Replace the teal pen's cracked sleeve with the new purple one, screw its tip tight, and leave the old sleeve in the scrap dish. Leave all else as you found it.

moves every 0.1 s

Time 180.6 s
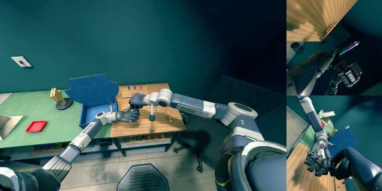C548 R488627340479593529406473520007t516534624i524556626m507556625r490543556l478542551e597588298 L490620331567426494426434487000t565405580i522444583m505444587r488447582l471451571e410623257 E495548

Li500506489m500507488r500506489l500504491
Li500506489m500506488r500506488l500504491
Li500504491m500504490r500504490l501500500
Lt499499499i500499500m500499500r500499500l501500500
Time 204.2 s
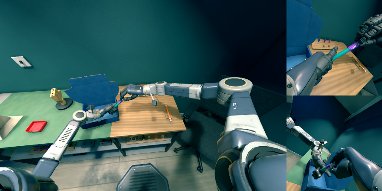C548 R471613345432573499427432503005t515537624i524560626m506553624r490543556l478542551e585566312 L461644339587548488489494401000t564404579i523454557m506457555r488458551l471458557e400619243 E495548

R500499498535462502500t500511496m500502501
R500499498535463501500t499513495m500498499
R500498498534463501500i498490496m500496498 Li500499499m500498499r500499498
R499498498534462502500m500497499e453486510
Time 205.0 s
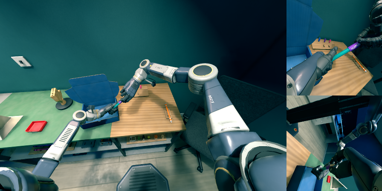C548 R471613344432573497491488401004t518537624i525558626m506554625r490543556l478542551e556557320 L461644339587548488489494401000t564404579i522454557m506457554r487458550l471458557e400619242 E495548

Li501499499m500498499r500499498l500500497
Lr500499496
hold
Lr500499498
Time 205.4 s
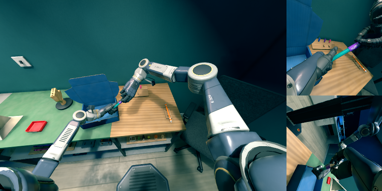C548 R471613344432573498492490401004t513537623i525558626m506554624r490543556l478542551e556557320 L461644339587548488489494401000t564404580i523454556m506456553r488458548l471459554e400619242 E495548

Rt500511497i497488496m500500501 Li500498499r500499498
R501499498
hold
R501500498
hold
Rt501512496i497488495m500501500
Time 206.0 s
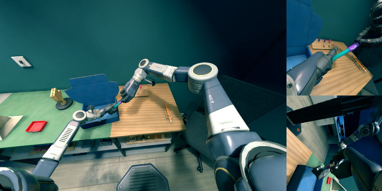C548 R471613344432573498492490401004t513537624i525558626m506554625r490543556l478542551e556557320 L461644339587548488489494401000t564404580i523454556m506456552r488458548l471459554e400619242 E495548

Rt501509497i497491496
Rt500503499i499497499m500501500
R502500498499500500500t500499500i500501500
R502500498499501500500t500498500i501502500m500503500
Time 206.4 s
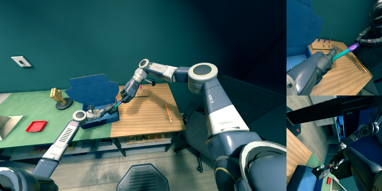C548 R471613344432573497492489401006t514535624i525559626m506554625r490543556l478542551e556557320 L461644339587548488489494401000t564404580i523454556m506457552r488458547l471459554e400619242 E495548

R501499498498503500500t499497500i500503500m500504500
R501499498491510500500t499497500i500504500m500505500
R501500499482519500500t500495500i499504500m500507501r500498504l501498502
R502500499474528499500t501496500i499502500r500499503l500499503
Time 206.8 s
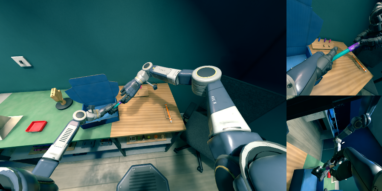C548 R471614344432573498471470409018t513530624i524564626m506561625r490541558l478541552e561559320 L461644339587548488489494401000t564404580i523454556m506456552r488458547l471459554e400619243 E495548

R502500499468534499500t502498500r500498507l501498506e536513493 Li500499499
R502499498466536499500t501501500r500499504
R502499498466537499500l500500502
R501499499466537499500r500500502l500500502
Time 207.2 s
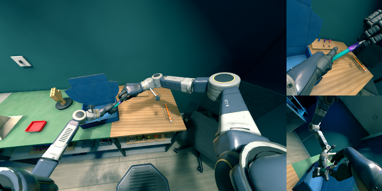C548 R471613344431573498433436463019t515530624i524564626m506563626r490540562l478540557e578564315 L461644339586549488489494401000t564404580i523454556m506457552r488458547l471459554e399618243 E495548

R501500499465537499500
R501500498465537499500r500500502l501499503
R501500498466537498500r500500502
R500499499466537498500l500500501
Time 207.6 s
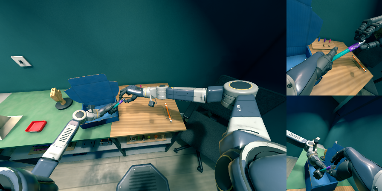C548 R471613344431573497432438539019t515530624i524564626m506563626r490540565l479539560e591568309 L461644339587549488489494401000t564404580i523454556m506457552r488458547l471459554e399618243 E495548

R500499498466537498500
R501500498466537498500
R500500498466537498500
R500500498466537498500e478536500
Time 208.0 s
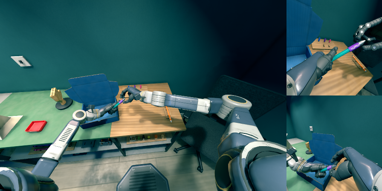C548 R471613343431572497471476593019t515530624i524564626m506563626r490540565l479539560e592582304 L461644339586549488489494401000t564404580i523454556m506457552r488458547l471459554e399618243 E495548

R500500499465537498500
R500500500466537498500e461506517
R499500499466537497500
R499499500466537497500
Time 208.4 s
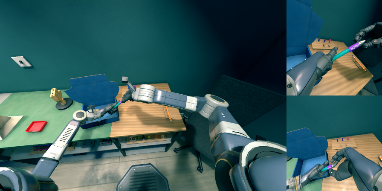C548 R472614343431572498527528592019t515530624i524564626m506563626r490540565l479539560e578588310 L461644339587549487489494401000t564404580i523454556m506457552r488458547l471459554e400619243 E495548

R499499499465537498500e456490517
R499498499465536498500
R499498500467535498500
R499499500472530498500
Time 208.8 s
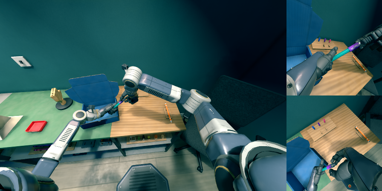C548 R471613343431572498566564541019t515530624i524564626m506563626r490540565l479539560e560586315 L461644339587549488489494401000t564404580i523454556m506457552r488458547l471459554e400619243 E495548

R500499500478523498500
R501499499488513499500
hold
R501499499i500499500
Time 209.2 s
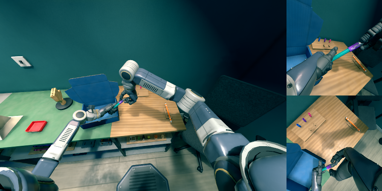C548 R471613343432573498571568519019t515530624i524564626m506563626r490540565l479539560e554585316 L461644339587549488489494401000t564404580i523454556m506457552r488458547l471459554e400618243 E495548

R501499500500500500500
hold
hold
hold
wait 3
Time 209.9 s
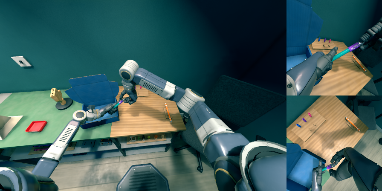C548 R471613344432573498571568519018t515530624i524563626m506563626r490540565l479539560e554585316 L461644339587548488489494401000t564404580i523454556m506457552r488458547l471459554e400619243 E495548

hold
R502501500500499501500t500505500i500494500m500494500
R502501501e503497501
Ri500493499m500494499e502497501
Rt500504500i500493499m500494499
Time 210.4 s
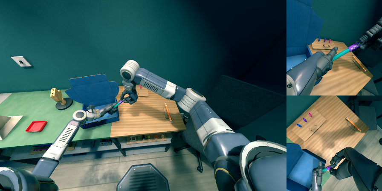C548 R471614344431572497571568519010t515534624i524558626m506558626r490540565l479539560e555584316 L461644339587548488489494401000t564404580i523454556m506457552r488458547l471459554e400619243 E495548

R501499499t501503499i499497499m500498499
Rt501510497i499496498m500496498r500500499l500500498
Rt502516494i498494497m500494496r500500497l501500497
Rt502517494i498492497m500492496
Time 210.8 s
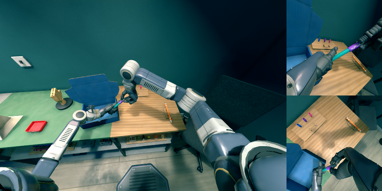C548 R471614344431572497571568519007t515535624i524556625m506557625r490540564l479539558e555585316 L461644339587548488489494401000t564404580i523454556m506457552r488458547l471459554e400619243 E495548

Rm499491496r500500497l501501497
Rm499491496r500500497
Ri498492497l500500498
Rr500500497l500500498
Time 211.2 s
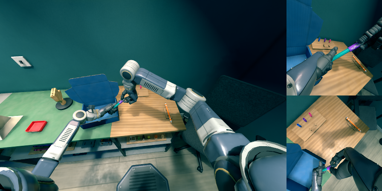C548 R471614344431572497571568519006t515536624i524556625m506557625r491540561l479540555e555585316 L461644339587549487489494401000t564404580i523454556m506457552r488458547l471459554e400618243 E495548

R501499499501498500500
R501499499509490501500t501515494r499501497l500501498
R502499499518481501500
R502500499526473502500
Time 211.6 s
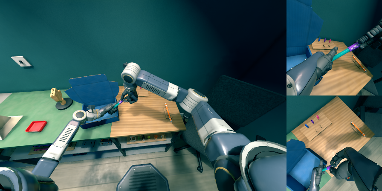C548 R471614344431572497567566533006t516536624i523557625m506557625r490541558l479540553e559585316 L461644339587548488489494401000t564404580i523454556m506457552r488458547l471459554e400618243 E495548

R502499499532466503500t499515495m500493497r500501499l500501499e535505493
R502499499535464503500 Li500499500m499499501r500500501l500499501
R502499499536464502500e541508485
R502499499535463502500t495514494i498489496m501497498r500501499l500500499
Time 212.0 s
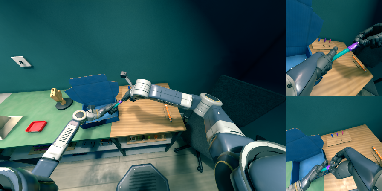C548 R472614344431573497528530591004t520537624i524558626m505553624r490542557l478542552e574588311 L461644339587548488489494401000t564404580i523454556m505457553r488458548l471459555e400618243 E495548

R501499499535463503500e542506479 Li500499500r500499501
R501499499535463503500 Lm500499501l500499500
R501499499535463503500t494514495i498487495m500499500r500501499e534486487 Lr500499501
R501499499534464503500t498513495m500501501 Lr500499501
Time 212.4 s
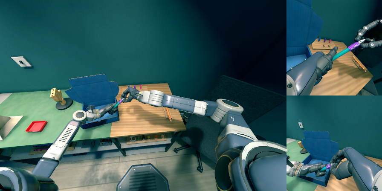C548 R471614344432573497472478593002t514538623i524560626m506551622r490543556l478541551e591587303 L461644339587548488489494401000t565404580i523454557m505457554r488458550l471459556e400619243 E495548

R501499500533466503500
R501499501532466503500t502509497i497488496m500499499 Lr500499501l500499500
R500498499532465503500t506511497m500497498 Li500498499m500497498r500499495l500500497
R500498499533464503500i498493498 Lt499500500
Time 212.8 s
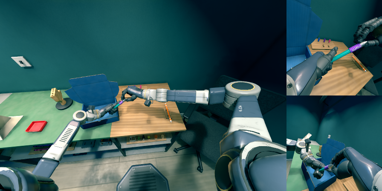C548 R472614345431573498434440545000t511542621i523554625m506552623r490543556l478541551e591566309 L461645339586549488489495401000t564404580i523454556m505457554r488458550l471458556e400619243 E495548

R500498498534463503500i499493498m499496498 Ll500501497
R501498497535462503500t504509497 Lt498499500
R501499497535462502500i499494498m499495498 Lt496498499
R501499497534463502500
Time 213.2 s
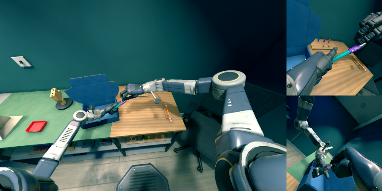C548 R472614345431572498432434468000t514545621i523552624m505553623r490543556l478541551e578561315 L462645339586549487488495401000t562403580i523454556m505456552r488458547l472459553e400619243 E495548

R500499497534463502500i499494498m500494498 Ll500500499
R500499498534463502500 Lt496499499
R501499498534463502500t502504499i499496499m500496499 Lt496499499
R501499498535463501500 Lt496499499l500499499
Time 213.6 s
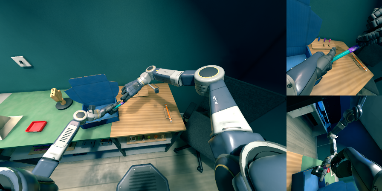C548 R472614344430572497469467411000t514545621i523551625m506552624r490543556l478541551e562558320 L462645339586550487489494401000t557401578i523454557m505456552r488458547l472460553e400618243 E495548

R501499498535464501500t501493503i501502501m501502501r500499502l501500502e463480502
R501499499530468501500t501498502m501498501r500497511l501498509 Lt498499500
R501499499524474501500t501499502
R502500499515484501500t500502501 Ll499499499
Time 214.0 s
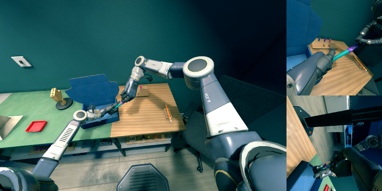C548 R472613344431572496517512402000t515541624i524554626m507552626r490540564l479539558e550550320 L462645339586550487489493401000t554400578i523453557m505456553r488458547l472460552e400618243 E495548

R502500499506494500500t500504499i499495499m500498499r500500501l500500501
Rt501511496i498492498m499494497r500500498l500500498
Rt502517493i498489496m499491495r500500497 Ll500499499
Rt501507497i499494498m499495498r500500497l501501497
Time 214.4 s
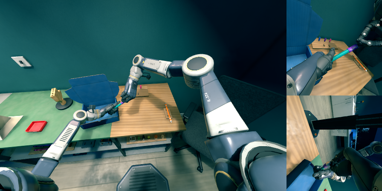C548 R472614344431573496523517404000t515543624i523551626m506550625r490540564l479539558e549549319 L461645339586549487489493401000t554400578i523453557m505456553r488458547l471461552e399618243 E495548

R501499499500500500500t500502499i500497499m500498499r500500497 L501499499500500500500
Rr500500497l500500498
Rr500501498l500500498
hold
hold
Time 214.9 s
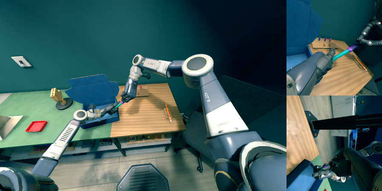C548 R472613344431573496523517404000t515542624i524551626m507550625r490541560l479540554e549549319 L462645339586550487489492401000t554400578i523453557m505456552r488458547l472461551e399618243 E495548

Ri499498499m500499499
Rt500499500i500502500m500503500r500500501l500500501
Rt500492500i501510501m500509500r500500502l500500502
Rt500488500i500512500m500512500
R505496499i500512500m500511500r500500502l500500502
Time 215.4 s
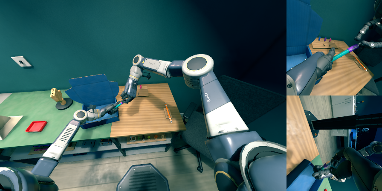C548 R472613344431573496523517404012t515533624i524560626m507560625r490541562l479540556e549549319 L462645339586550487489492401000t554400578i523454557m505456552r488458547l472461551e399618243 E495548

R508493498i500509499r500500502 Ll500499499
R510489499i500504499l500500502
R511489499497503500500i499500500r500500502 Li500499499m500498500
R508492499489511500500i500498500
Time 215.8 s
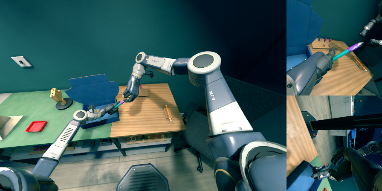C548 R476609345431573496519513403020t515530624i523565625m507564625r490541565l478540558e553547319 L462645339586549487489493401000t554400578i523454557m505456552r488458547l472461551e399618243 E495548

R505497499481520499500r500500502l500499501
R503500500474527498500i500499500
R502501499469532498500
R502501499467534498500e529518498
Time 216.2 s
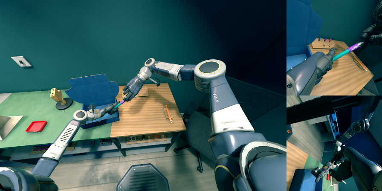C548 R476609345432573496476472407020t515530624i523564625m507564625r490541566l478539559e561553319 L462645339586549487489493401000t554400578i523454556m505456552r488458547l472461551e400618243 E495548

R502500499467535499500
R502500498467535499500
R502500498466535498500e535506490
R502500499466535498500
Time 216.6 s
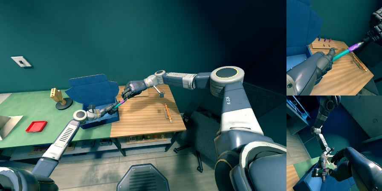C548 R477610345431572495436436458020t515530624i523564625m507564625r490541566l478539559e577558316 L461645339586549487489493401000t554400578i523454556m505456552r488458547l472461551e399618243 E495548

R501501499467535498500
R501502499467535498500
R502501499467535498500
R501500498467535498500
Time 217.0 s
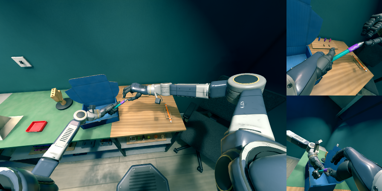C548 R477611345430571495431434531020t515530624i523564625m507564625r490541566l478539559e591560309 L462645339586549487489493401000t554400578i523454556m505456552r488458547l472461551e399618243 E495548

R501500498467534498500
R500501498468533497500
R500501498468533497500
R500500498468533497500e497553490
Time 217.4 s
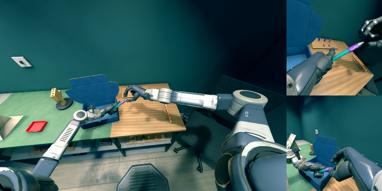C548 R477611345429570495461468586020t515530624i523564625m507564625r490541566l478539559e598574302 L461645339586549487489493401000t554400578i523454556m505456552r488458547l472461551e399618243 E495548

R500500499468533496500
R499500500468533496500e473520512
R499500500467534496500
R499500500467535496500e464495523
